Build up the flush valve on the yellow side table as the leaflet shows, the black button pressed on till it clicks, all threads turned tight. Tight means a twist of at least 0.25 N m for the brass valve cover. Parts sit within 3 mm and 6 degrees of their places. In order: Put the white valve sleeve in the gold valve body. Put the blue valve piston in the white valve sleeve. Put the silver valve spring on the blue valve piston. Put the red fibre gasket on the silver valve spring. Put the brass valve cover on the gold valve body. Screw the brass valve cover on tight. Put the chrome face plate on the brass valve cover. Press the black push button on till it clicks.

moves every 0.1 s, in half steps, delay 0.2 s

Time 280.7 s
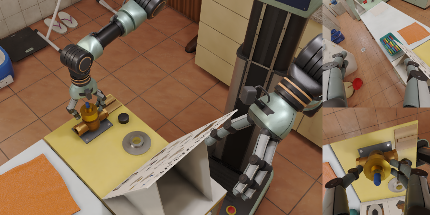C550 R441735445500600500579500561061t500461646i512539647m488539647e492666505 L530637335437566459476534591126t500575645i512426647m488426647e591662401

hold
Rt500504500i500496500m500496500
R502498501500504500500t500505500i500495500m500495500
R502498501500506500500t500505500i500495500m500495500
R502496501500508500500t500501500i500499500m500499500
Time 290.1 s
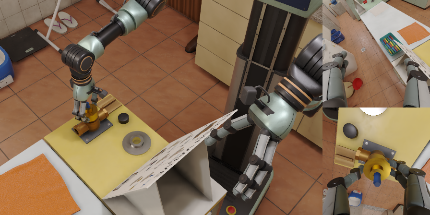C550 R441735446500600500452500412050t500466645i512534646m488534647e493666506 L530637335437566459476534591126t500575645i512426647m488426647e591662401

R504498501500612500500
R503498499500612500500
R503498499500612500500
R503498499500612500500
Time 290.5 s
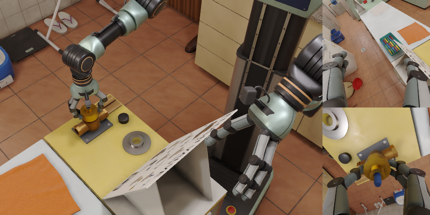C550 R442736445500600500403500476050t500466645i512534646m488534647e493666506 L530637335437566459476534591126t500575645i512426647m488426647e591662401

R503498499500610500500
R501498498500610500500
R501498498500612500500
R501498498500614500500
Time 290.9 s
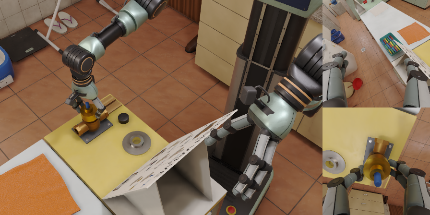C550 R442736445500600500417500555050t500466645i512534646m488534647e493667506 L530637335437566459476534591126t500575645i512426647m488426647e591662401

R500498500500610500500
R500498500500612500500
R500498500500614500500
R500498500500606500500
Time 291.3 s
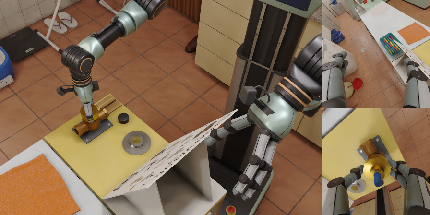C550 R441736445500600500485500599050t500466645i512534646m488534647e493667505 L530637335437566459476534591126t500575645i512426647m488426647e591662401

R502498501499566502500
R502498501
R502498501500504500500
hold
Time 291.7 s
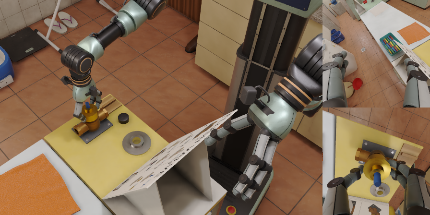C550 R441736445500600500544500590050t500466645i512534646m488534647e492666505 L530637335437566459476534591126t500575645i512426647m488426647e591662401

Rt500513497i500489498m500489498
R502498501500496500500t500505500i500496500m500496500
R502498501500492500500t500499500i500501500m500501500
R502498501500492500500t500498500i500502500m500502500
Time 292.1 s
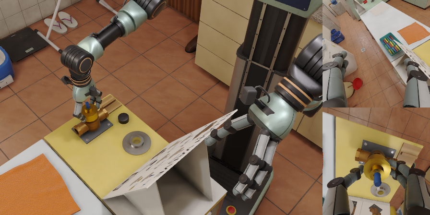C550 R441736445500600500544500590051t500466645i512534646m488534647e492666505 L530637335437566459476534591126t500575645i512426647m488426647e591662401

R502498501500486500500t500497500i500503500m500503500
R503498499499448502500t500497500i500503500m500504500
R503498499499410502500i500503500m500503500
R504498501500394500500
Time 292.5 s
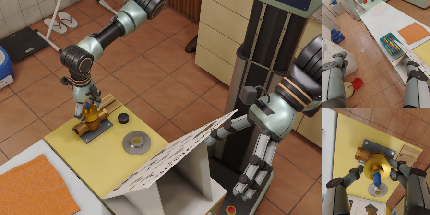C550 R441736445500600500533500594056t500463646i512537647m488536647e492666505 L530637335437566459476534591126t500575645i512426647m488426647e591662401

R505498503500390500500t500499500i500501500
R503498502500388500500t500499500
R503498502500390500500
R503498502500388500500
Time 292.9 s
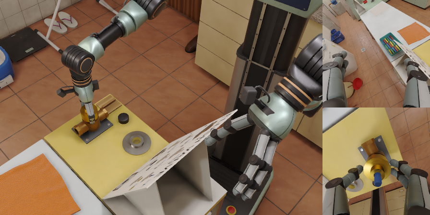C550 R442736445500600500456500590060t500461646i512539647m488538647e493667505 L530637335437566459476534591126t500575645i512426647m488426647e591662401

R503498502499388502500
R503498502499390502500
R502498504500390500500
R502496504500390500500
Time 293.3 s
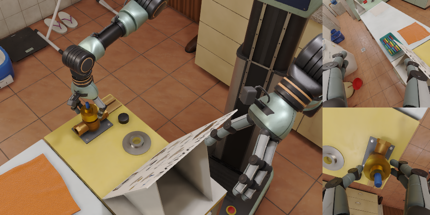C550 R442736445499600500404499528061t500461646i512539647m488538647e493667506 L530637335437566459476534591126t500575645i512426647m488426647e591662401

R501496503500388500500
R501498503500390500500
R502498501500390500500
R502498501500388500500
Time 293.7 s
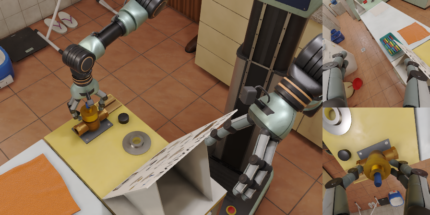C550 R442736446500600500414500449061t500461646i512539647m488538647e493666506 L530637335437566459476534591126t500575645i512426647m488426647e591662401

R502498501500388500500
R501498503500388500500
R499498502500388500500
R500498500500390500500
